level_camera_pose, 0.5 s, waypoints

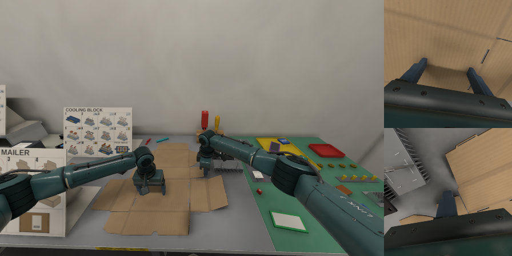R 70 520 451, 2 100 0, -23 1 -97, 0. L -176 530 350, 0 100 1, -100 0 1, 90. Base. Camera 545, 0 50 87, 100 0 0
R517630363502600500477501403000 L456633338500600501400500501090 B500500500

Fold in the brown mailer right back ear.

R508619363500600500478500403000 L456636338500600501400500501090
